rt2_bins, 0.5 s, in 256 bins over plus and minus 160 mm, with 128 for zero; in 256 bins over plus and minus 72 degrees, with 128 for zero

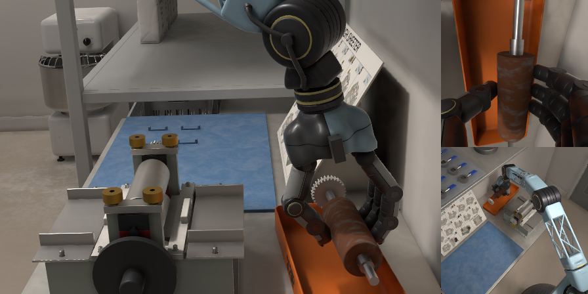R 958 -290 96, 21 4 -98, 96 16 22, 43, tips 0 -35 175, 30 32 178, 0 32 178, -30 32 178. Camera 892 -1083 503, -12 93 -35, 99 12 -4

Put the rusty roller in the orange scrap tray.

0 125 128 107 128 128 127 207 128 128 128 128 128 128 128 128 128 128 128 128
